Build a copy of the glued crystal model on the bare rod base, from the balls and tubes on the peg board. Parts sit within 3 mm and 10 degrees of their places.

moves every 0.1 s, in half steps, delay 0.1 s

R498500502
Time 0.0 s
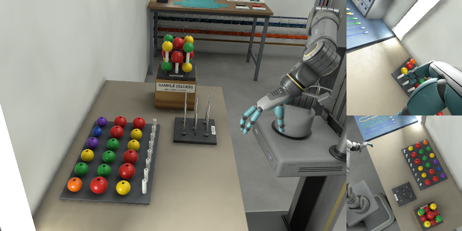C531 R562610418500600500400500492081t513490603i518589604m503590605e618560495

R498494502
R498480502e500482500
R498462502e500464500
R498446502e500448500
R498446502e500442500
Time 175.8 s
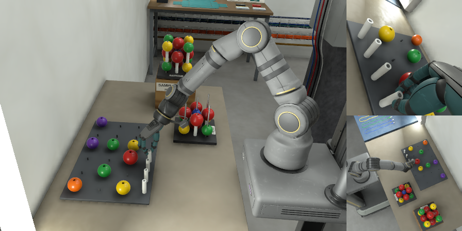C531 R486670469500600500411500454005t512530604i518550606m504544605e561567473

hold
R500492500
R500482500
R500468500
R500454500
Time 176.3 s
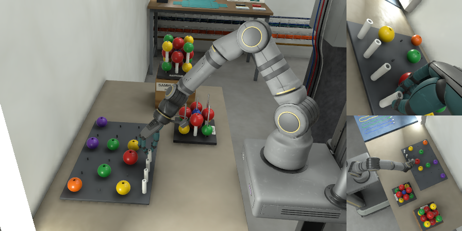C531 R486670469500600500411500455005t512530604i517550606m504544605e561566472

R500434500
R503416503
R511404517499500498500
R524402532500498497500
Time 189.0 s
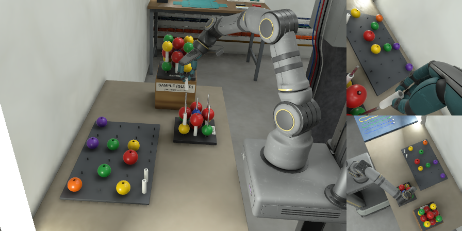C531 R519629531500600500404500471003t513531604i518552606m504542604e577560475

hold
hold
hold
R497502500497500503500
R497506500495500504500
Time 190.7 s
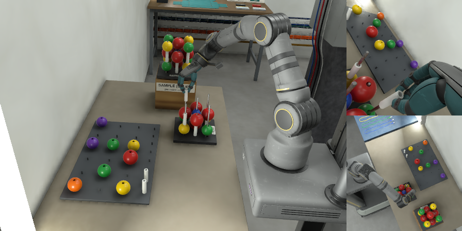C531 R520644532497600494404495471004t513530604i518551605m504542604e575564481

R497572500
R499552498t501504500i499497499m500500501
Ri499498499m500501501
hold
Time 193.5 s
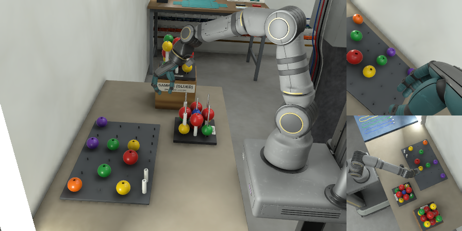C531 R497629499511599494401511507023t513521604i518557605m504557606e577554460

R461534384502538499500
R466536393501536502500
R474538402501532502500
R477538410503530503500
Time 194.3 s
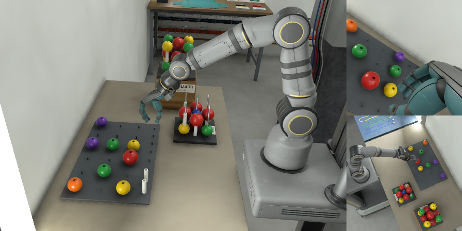C531 R488640469508599493409510539023t513521604i518557605m504557606e576553450

R490540431505522506500
R492542431505522506500
R494544430505522506500
R493548428506520508500
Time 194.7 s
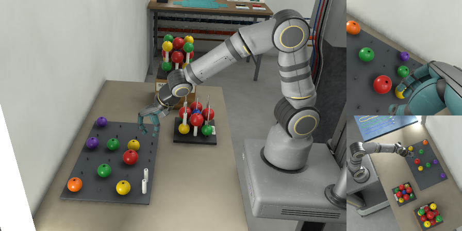C531 R487646459505600495413507549023t513521604i518557605m504557606e574554445

R494552427506520508500
R494556427508520506500
R497550440507516505500
R499540454505512503500
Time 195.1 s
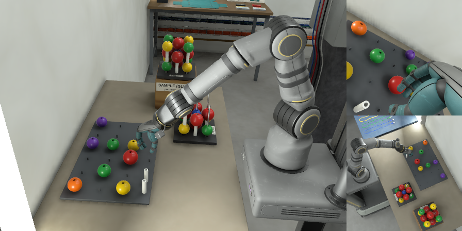C531 R486654448502600498419503558023t513521604i518557605m504557606e569556438

R500526474503508503500
hold
hold
hold
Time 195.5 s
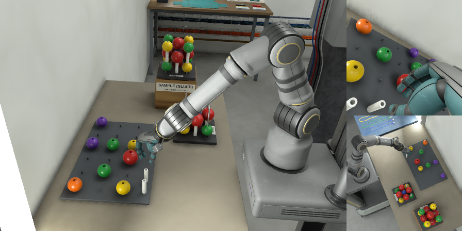C531 R486658444500600500421500562023t513521604i518557605m504557606e566559432

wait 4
R500500503
hold
hold
R501508502
R501516502
R501534502
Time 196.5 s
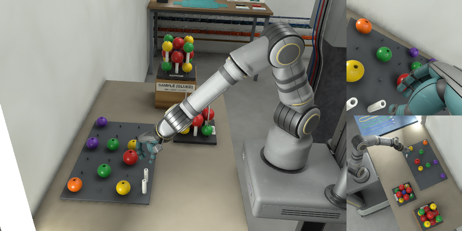C531 R486658444500600500421500562023t513521604i518557605m504557606e566559432

R501550502
R501556502
R501554502t500503500i500498500m500497500
R501542502i500499500m500498500
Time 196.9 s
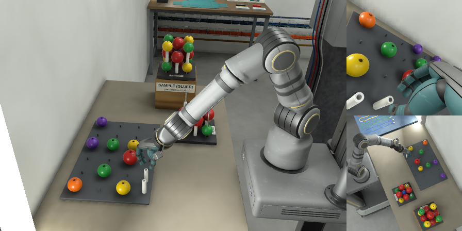C531 R486665444500600500421500562023t513521604i518557605m504557606e563561429

R500532503t501507499i500496499m500497499
Rt500501500i500499500m500499500
Rt500503499i500498499m500498499
Rt499499501i500500501m500499500
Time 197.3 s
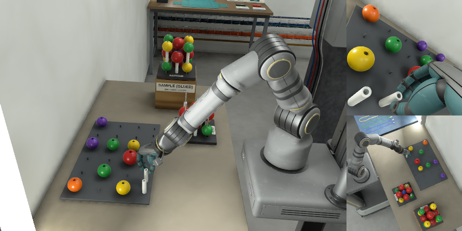C531 R486670444500600500421500562016t513526604i518554605m504554605e560564425

Rt500501500
Rt500504499i500498500m500498500
Rt500503500i500496500m500496500
Rt500503500i500495500m500495500
Rt500502501i500495500m500495500
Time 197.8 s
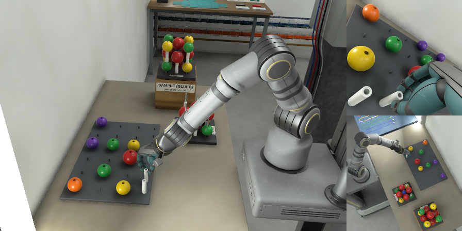C531 R486670444500600500421500562011t513528604i518552605m504552605e560565425

Rt500498500i500500499m500495500
Ri500501499m500495500
Ri500501500m500495500
Rt500503500i500499500m500501500
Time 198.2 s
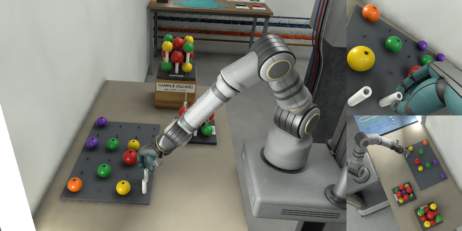C531 R486670444500600500421500562009t513527604i518551605m504546605e560565425

Rt501507498i500496499m500501499
Rt500502500i500498500m500498500
Rt500501500m500499500
Rt500504499i499496499m500498500
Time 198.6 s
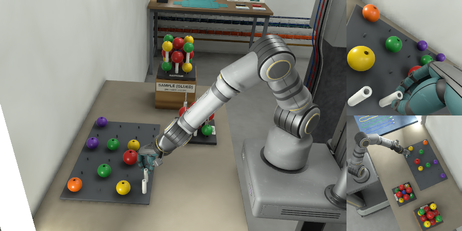C531 R486670444500600500421500562006t513529604i518551605m504545605e560565425

Rt501506498m500499499
Rt501507498i500495498m500498499
hold
Rt501505499
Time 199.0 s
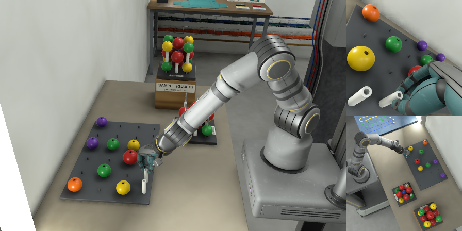C531 R486670444500600500421500562004t513530604i518551605m504542604e560565425

hold
hold
R500492500
R500482500
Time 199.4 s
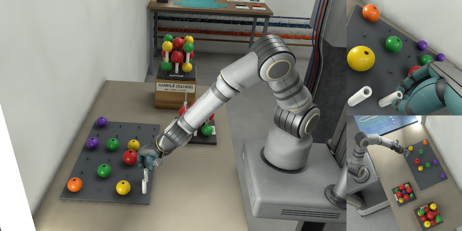C531 R486670444500600500421500562003t513530604i518550605m504542604e560565425

R500466500
R501452502
R500430503
R499414506
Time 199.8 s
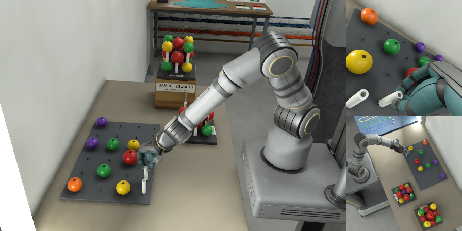C531 R486667444500600500421500562003t513530604i518550605m504542604e562563427

R502402522499498498500
R506400545
R511402574497498497500
R516406595496498495500
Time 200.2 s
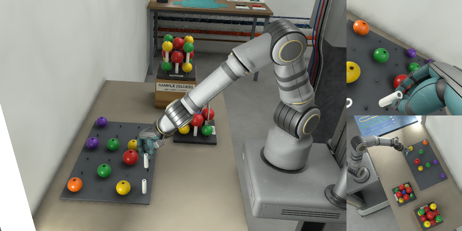C531 R486654446500600500421500561003t513530604i518550605m504541604e569557435

R523412613496498493500
R530416621
R536424628498496494500
R542428629
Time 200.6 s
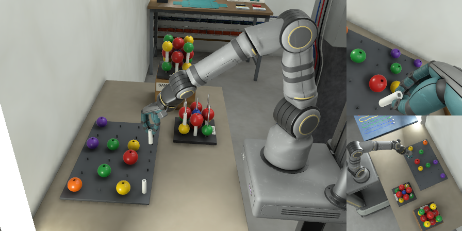C531 R489640460503600498421504561003t513530604i518550605m504541604e578553444

R548436631497496497500
R554442632497496497500
R561448631
R567454629500496497500
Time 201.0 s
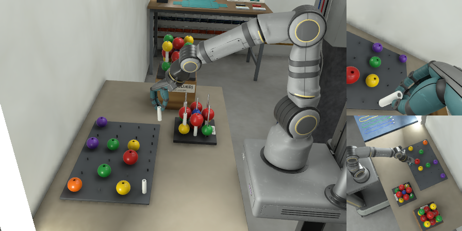C531 R496630479505600497420506559003t512530604i518550605m504541604e586551448

R573460626502496499500
R580468626503494500500
R588476622
R594484620503496503500
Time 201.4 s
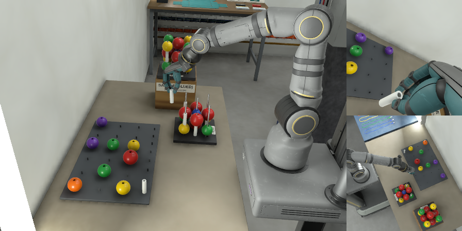C531 R506624498505600497419506558003t512530604i518550605m504541604e592551451

R601492613503496503500
R606502607504496505500
R613512599504496505500
R613522590504498505500
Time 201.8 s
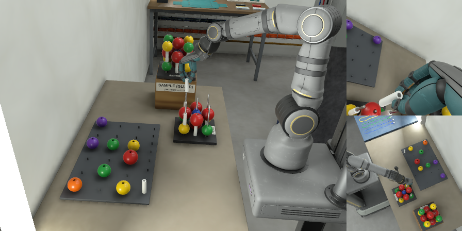C531 R521622516504600498417504556003t512530604i518550605m504541604e596551452

R605530574504498505500
R592536559
R569536539503498503500e502500509
R546530524t502505498i499494498e498500507
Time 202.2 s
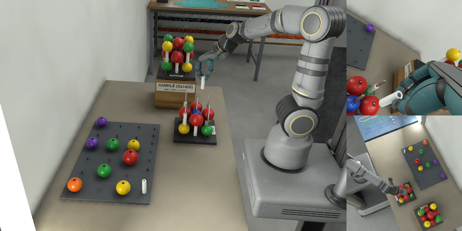C531 R537626528501600499416501555003t512530604i518550605m504541604e598551453

R524520514
hold
R503504503502500499500
hold
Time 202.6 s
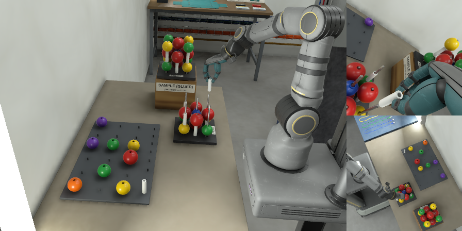C531 R543629531500600500416500554003t513530604i518550605m504541604e597551454

hold
hold
R497508500500500503500
R498514501499500506500
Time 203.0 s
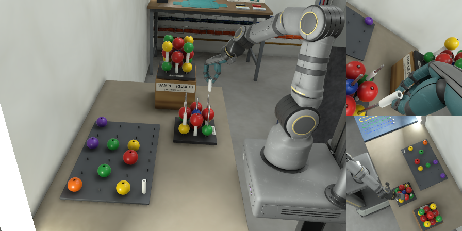C531 R543630531500600500416500555003t513530604i518550605m504541604e597551454

R498520501
R498522501
R498524501
R498526501
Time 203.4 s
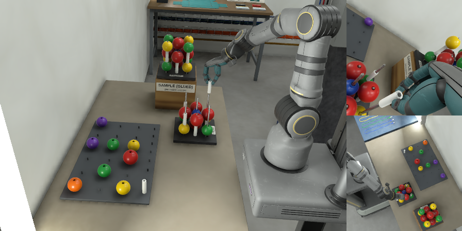C531 R543632531498600500416498555003t513530604i518550605m504541604e595551455

R498534501
R498546501
R498566501
R500584500
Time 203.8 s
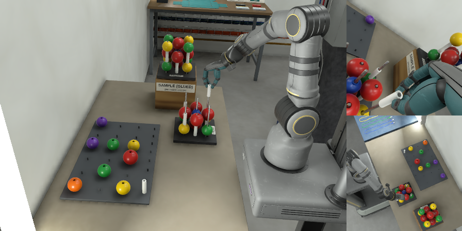C531 R543636531498600500416498554003t513530604i518550605m504541604e587551454

R500594500
R500594500
R500576500
R500554500
